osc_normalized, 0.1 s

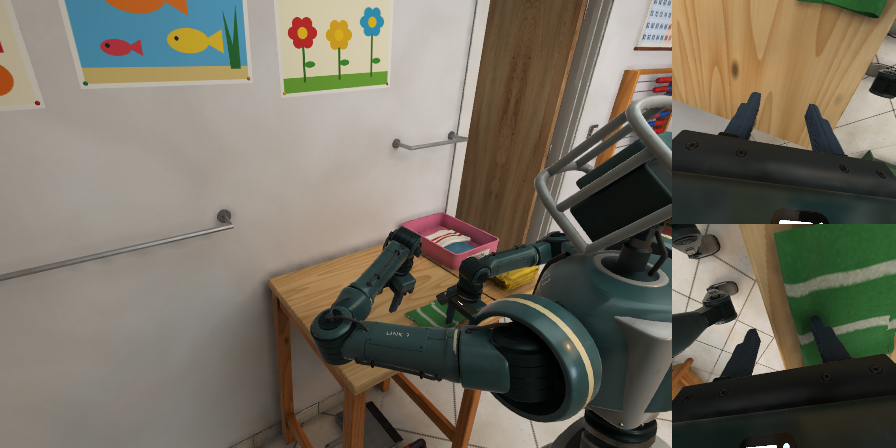R 381 -86 13, 8 -2 -100, 100 -1 8, 63. L 476 122 137, 26 -1 -97, -97 2 -26, 56. Base. Camera -155 694 762, 76 -49 -43, -54 -84 1

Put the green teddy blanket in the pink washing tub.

[-0.019, 0.006, -0.015, 0.003, -0.122, 0.002, -0.13, 0.000, 0.000, 0.000, 0.000, 0.000, 0.000, -0.01, 0.000, 0.000, 0.000]
